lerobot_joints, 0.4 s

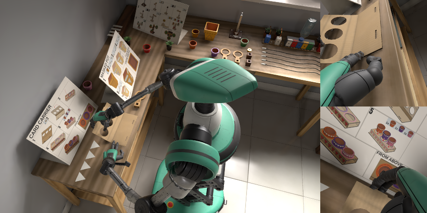R joints 43 26 -65 78 16 -49 67, 571 -62 833, 10 19 -98, 99 -6 9, 49, tips 15 15 124, 24 80 125, 6 78 126, -10 41 66, -21 39 60. L joints 28 30 -52 76 72 -46 -56, 436 77 742, 3 -3 -100, -29 96 -4, 48, tips 52 -87 76, 27 -143 98, 5 -156 99, -10 -38 59, -21 -38 55. Torso joints 353. Base. Camera 45 567 2153, 13 -54 -83, -97 -23 0
{"right_j1.pos": 43.5, "right_j2.pos": 25.7, "right_j3.pos": -65.2, "right_j4.pos": 78.4, "right_j5.pos": 15.9, "right_j6.pos": -49.2, "right_j7.pos": 67.2, "right_grip.pos": 51, "right_thumb_x.pos": 15.3, "right_thumb_y.pos": 15.3, "right_thumb_z.pos": 124.5, "right_index_x.pos": 23.6, "right_index_y.pos": 79.8, "right_index_z.pos": 125.1, "right_middle_x.pos": 6.1, "right_middle_y.pos": 78.3, "right_middle_z.pos": 125.5, "right_ring_x.pos": -9.9, "right_ring_y.pos": 40.6, "right_ring_z.pos": 65.9, "right_little_x.pos": -21.1, "right_little_y.pos": 38.6, "right_little_z.pos": 59.8, "left_j1.pos": 27.5, "left_j2.pos": 30.0, "left_j3.pos": -52.4, "left_j4.pos": 75.9, "left_j5.pos": 72.5, "left_j6.pos": -45.6, "left_j7.pos": -56.0, "left_grip.pos": 50, "left_thumb_x.pos": 51.7, "left_thumb_y.pos": -86.9, "left_thumb_z.pos": 75.8, "left_index_x.pos": 26.5, "left_index_y.pos": -143.3, "left_index_z.pos": 97.6, "left_middle_x.pos": 4.6, "left_middle_y.pos": -156.3, "left_middle_z.pos": 98.5, "left_ring_x.pos": -9.9, "left_ring_y.pos": -37.9, "left_ring_z.pos": 58.5, "left_little_x.pos": -20.7, "left_little_y.pos": -37.8, "left_little_z.pos": 54.5, "t1.pos": 353.3, "forward.pos": 0.0, "left.pos": 0.0, "turn_left.pos": 0.0}

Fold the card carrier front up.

{"right_j1.pos": 42.1, "right_j2.pos": 30.4, "right_j3.pos": -63.9, "right_j4.pos": 90.2, "right_j5.pos": 16.1, "right_j6.pos": -56.3, "right_j7.pos": 68.6, "right_grip.pos": 49, "right_thumb_x.pos": 15.3, "right_thumb_y.pos": 15.4, "right_thumb_z.pos": 124.5, "right_index_x.pos": 23.6, "right_index_y.pos": 75.9, "right_index_z.pos": 125.2, "right_middle_x.pos": 6.2, "right_middle_y.pos": 77.2, "right_middle_z.pos": 125.6, "right_ring_x.pos": -9.9, "right_ring_y.pos": 40.6, "right_ring_z.pos": 66.0, "right_little_x.pos": -20.9, "right_little_y.pos": 38.6, "right_little_z.pos": 59.9, "left_j1.pos": 29.3, "left_j2.pos": 28.4, "left_j3.pos": -54.6, "left_j4.pos": 73.5, "left_j5.pos": 67.7, "left_j6.pos": -47.4, "left_j7.pos": -51.4, "left_grip.pos": 34, "left_thumb_x.pos": 51.8, "left_thumb_y.pos": -86.8, "left_thumb_z.pos": 75.9, "left_index_x.pos": 23.2, "left_index_y.pos": -134.0, "left_index_z.pos": 106.8, "left_middle_x.pos": -2.6, "left_middle_y.pos": -141.5, "left_middle_z.pos": 113.3, "left_ring_x.pos": -10.1, "left_ring_y.pos": -37.7, "left_ring_z.pos": 58.6, "left_little_x.pos": -20.1, "left_little_y.pos": -37.2, "left_little_z.pos": 54.5, "t1.pos": 352.8, "forward.pos": 0.0, "left.pos": -0.1, "turn_left.pos": 0.0}
